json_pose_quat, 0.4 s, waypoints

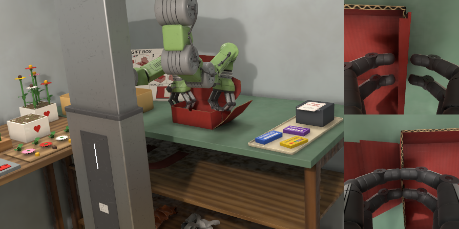R 459 -85 62, -25 5 -97, 5 100 4, 0, tips 18 -6 128, 18 4 128, -18 8 130, -18 -6 130. L 474 135 39, 2 -4 -100, 3 100 -4, 21, tips 18 19 129, 18 -17 128, -18 -17 128, -18 19 129. Base. Camera -1069 -1141 629, 72 63 -29, 63 -77 -9
{"right": {"position": [0.459, -0.085, 0.062], "rotation": [0.126, -0.021, -0.991, -0.024], "gripper": 0.000, "thumb": [0.018, -0.006, 0.128], "index": [0.018, 0.004, 0.128], "middle": [-0.018, 0.008, 0.130], "ring": [-0.018, -0.006, 0.130]}, "left": {"position": [0.474, 0.135, 0.039], "rotation": [0.008, 0.015, 1.000, -0.019], "gripper": 0.021, "thumb": [0.018, 0.019, 0.129], "index": [0.018, -0.017, 0.128], "middle": [-0.018, -0.017, 0.128], "ring": [-0.018, 0.019, 0.129]}, "base": [0.000, 0.000, 0.000]}

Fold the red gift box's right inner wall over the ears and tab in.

{"right": {"position": [0.458, -0.086, 0.056], "rotation": [0.128, -0.024, -0.991, -0.023], "thumb": [0.019, 0.007, 0.119], "index": [0.018, -0.016, 0.113], "middle": [-0.018, -0.016, 0.112], "ring": [-0.018, 0.017, 0.112]}, "left": {"position": [0.474, 0.144, 0.092], "rotation": [0.001, 0.015, 1.000, -0.017], "gripper": 0.025, "thumb": [0.018, 0.020, 0.130], "index": [0.018, -0.021, 0.130], "middle": [-0.018, -0.021, 0.130], "ring": [-0.018, 0.021, 0.130]}}
